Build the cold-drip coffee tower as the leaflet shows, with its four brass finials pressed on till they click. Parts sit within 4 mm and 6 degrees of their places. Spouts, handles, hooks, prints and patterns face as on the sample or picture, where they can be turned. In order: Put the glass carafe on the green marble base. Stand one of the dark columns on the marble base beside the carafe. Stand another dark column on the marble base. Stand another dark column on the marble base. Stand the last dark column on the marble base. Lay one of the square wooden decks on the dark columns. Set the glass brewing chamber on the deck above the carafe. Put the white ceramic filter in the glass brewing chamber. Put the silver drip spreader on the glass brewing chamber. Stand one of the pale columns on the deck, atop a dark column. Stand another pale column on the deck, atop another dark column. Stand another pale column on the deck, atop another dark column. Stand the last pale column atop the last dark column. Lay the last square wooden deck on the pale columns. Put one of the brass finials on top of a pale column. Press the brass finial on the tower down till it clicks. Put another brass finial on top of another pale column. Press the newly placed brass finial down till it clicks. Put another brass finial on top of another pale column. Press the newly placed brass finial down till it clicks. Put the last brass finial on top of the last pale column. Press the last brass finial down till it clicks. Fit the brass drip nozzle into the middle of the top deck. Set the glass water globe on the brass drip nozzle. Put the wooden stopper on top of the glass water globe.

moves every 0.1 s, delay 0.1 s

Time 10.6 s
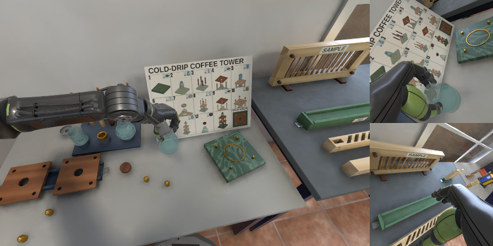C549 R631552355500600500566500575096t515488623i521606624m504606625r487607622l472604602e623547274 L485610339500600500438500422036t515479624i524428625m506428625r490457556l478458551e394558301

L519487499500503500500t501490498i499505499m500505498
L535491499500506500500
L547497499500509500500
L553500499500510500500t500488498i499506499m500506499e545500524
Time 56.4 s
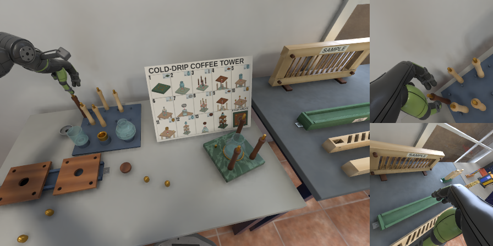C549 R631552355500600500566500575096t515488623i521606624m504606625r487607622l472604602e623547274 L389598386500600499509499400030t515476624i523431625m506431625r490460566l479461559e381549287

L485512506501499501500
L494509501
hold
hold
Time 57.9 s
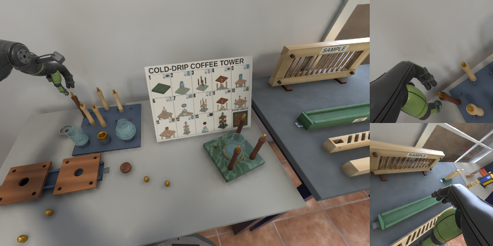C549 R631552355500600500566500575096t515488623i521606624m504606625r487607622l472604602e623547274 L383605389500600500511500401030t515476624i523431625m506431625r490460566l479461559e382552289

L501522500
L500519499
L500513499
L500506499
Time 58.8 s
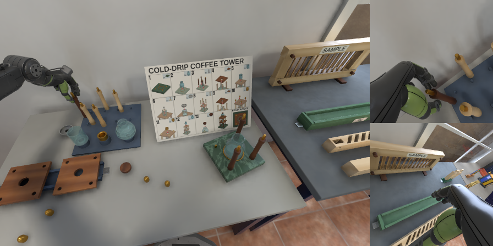C549 R631552355500600500566500575096t515488623i521606624m504606625r487607622l472604602e623547274 L384614389500600500511500401024t515472624i523434625m506434625r490460566l479461559e383555289

Lt500496500i500505500m500505500r500500501l500500501
Li500504500m500504500r500500501l500500501
Lt499502501i500503501m500504501
Lt500499500i500501500m500501500
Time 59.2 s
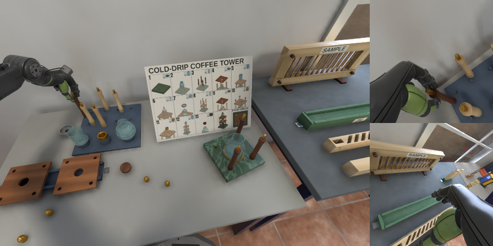C549 R631552355500600500566500575096t515488623i521606624m504606625r487607622l472604602e623547274 L384614389500600500511500401017t515470624i524438625m506438625r490460566l478461560e383555289

Lt501491497i500503498m500504498r500500498l501500498
Lt502483494i499507497m499506496r500500497
Lt502481493i499508497m499508496l501500497
L500497499r500500497l501500497
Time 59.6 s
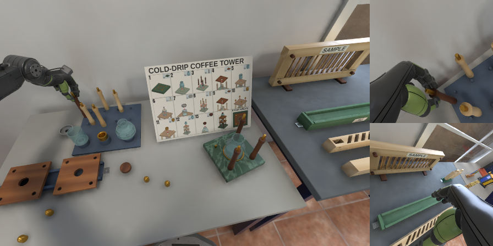C549 R631552355500600500566500575096t515488623i521606624m504606625r487607622l472604602e623547274 L384614389500600500511500401013t516466623i524438625m506439624r490460564l479461558e383555289

L500490499t501484495i498509497r500500497
L500481499t501485495r500500497l500500498
L501469499r500500497l500500498
Re499500501 L503459498e499482499
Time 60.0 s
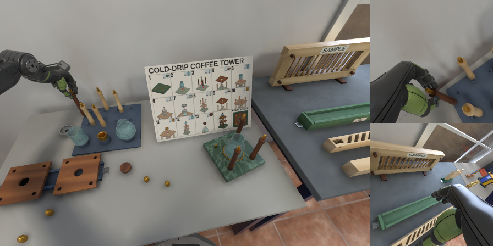C549 R631552355500600500566500575096t515488623i521606624m504606625r487607622l472604602e624547274 L384607389500600500511500401013t516466623i523438625m506439624r491460560l479461555e382553289

L509451496r500500497l500499498
L517449493
L529454490
L538464487r499499499l500499499
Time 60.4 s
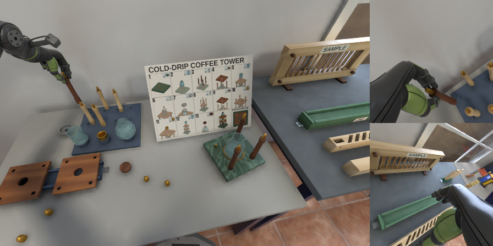C549 R631551355500600500566500575096t515488623i521606624m504606625r487607622l472604602e623546274 L391586387500600500511500401013t516466623i523438625m506439624r491460558l479460553e381544287

L546476485
L550486484e501491500
L553495483r500498499l500499499e503492503
L554500483e505493505
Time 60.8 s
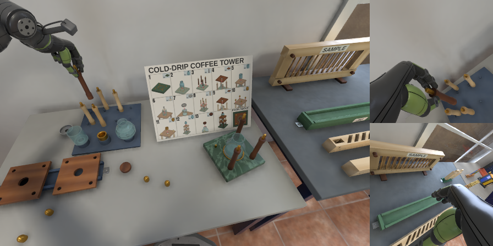C549 R631552355500600500566500575096t515488623i521606624m504606625r487607622l472604602e624547274 L412580381499600501511501401013t516466623i523438625m506439624r490459557l478459552e381541287

L553503482
L553501482
L553500483
L554501483
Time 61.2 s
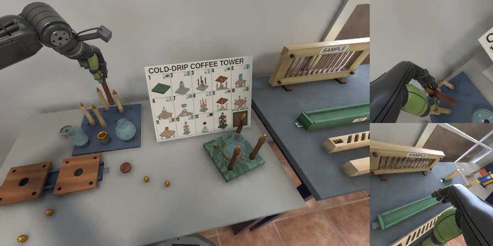C549 R631552355500600500566500575096t515488623i521606624m504606625r487607622l472604602e623547274 L435581374499600500511501401013t516466623i523438625m506439624r490458556l478458551e385539291

L553502483e520494519
L553502482e524490520
L553501482t500485494r500499499
L553501482
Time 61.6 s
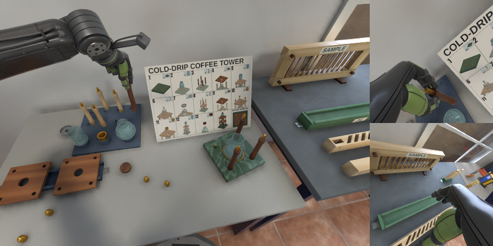C549 R631552355500600500566500575096t515488623i521606624m504606625r487607622l472604602e623547273 L455582367499600500511501401013t516466623i523438625m506439624r490458556l478458551e392537297

L552501483
L552501483
L552501483e540493520
L552501483e542492518
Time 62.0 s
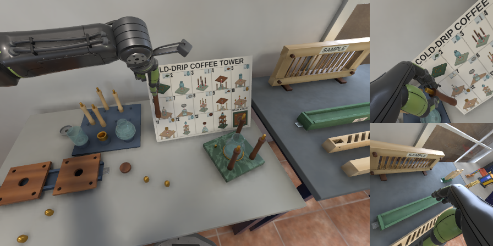C549 R631552355500600500566500575096t515488623i521606624m504606625r487607622l472604602e623547273 L481583359500600500511500401013t515466623i523439625m506439624r490457556l478458551e410534309

L552501483e545494516
L553502483
L552501483
L552502483
